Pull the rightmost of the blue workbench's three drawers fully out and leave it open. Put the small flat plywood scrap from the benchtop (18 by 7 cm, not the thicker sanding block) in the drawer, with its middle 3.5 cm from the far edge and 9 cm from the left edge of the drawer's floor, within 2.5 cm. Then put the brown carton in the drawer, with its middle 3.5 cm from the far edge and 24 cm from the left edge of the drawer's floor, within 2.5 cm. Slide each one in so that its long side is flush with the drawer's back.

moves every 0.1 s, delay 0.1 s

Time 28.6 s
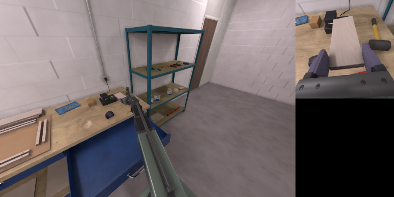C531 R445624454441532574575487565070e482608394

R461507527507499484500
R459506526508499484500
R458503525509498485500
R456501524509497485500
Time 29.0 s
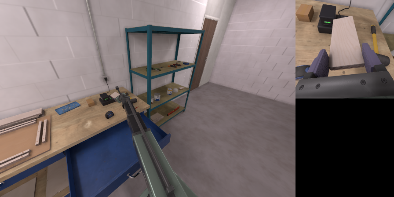C531 R427626466448537577567462564070e462608406

R455500522510497486500
R454498520510497487500
R453496518510497487500
R453494516511497488500
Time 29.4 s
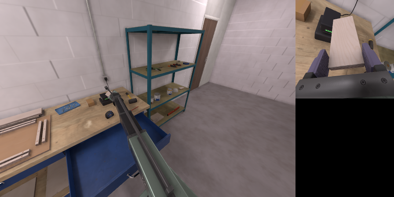C531 R406626476452536580553439559070e442608415

R452493513511496489500
R451493511511496489500
R451493510511496490500
R452492508511496491500
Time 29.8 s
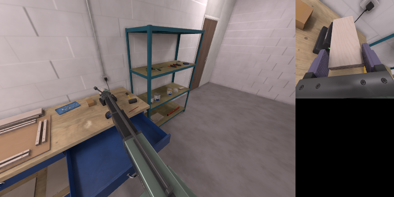C531 R384623481454531583538422550070e421608420

R456492506511496492500
R460493503509496493500
R468494502507497495500
R477494501505498496500
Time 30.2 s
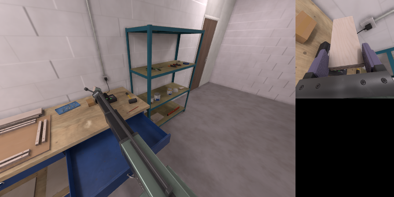C531 R366620483452525584526412540070e405608422

R488496500503499498500
hold
hold
hold
hold
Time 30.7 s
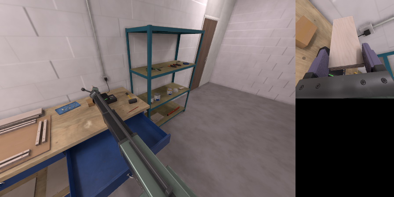C531 R363620483452524584524411539070e402608423

R500501500
R500507500e500507500
R500514500e501514500
R500520500e501519500
R500525500e500522501
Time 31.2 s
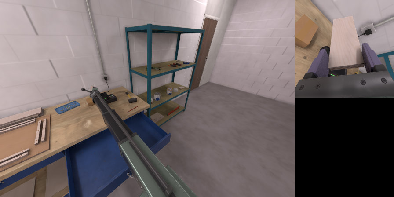C531 R363620483452524584524411539070e402610423

R500529500e500522501
R500526500e500521501
R501524500e501521500
R501524500e501521500
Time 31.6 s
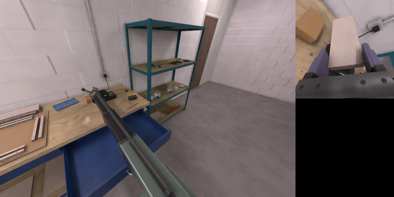C531 R363621483452526584523411540070e402610423

R500524500e500521500
R500524500e500521500
R500523499e500521500
R500521500e501521500
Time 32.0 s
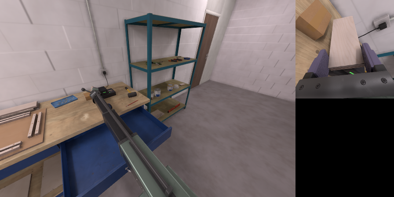C531 R363621483452526584523411540070e402608423

R500516500e501520500
R500509500e501511500
Re501502500
hold
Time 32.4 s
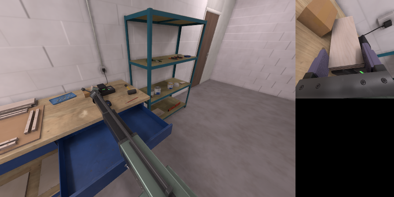C531 R363620483452524585524411539070e402608423

hold
hold
R496499495500497500500
R493499490500495501500
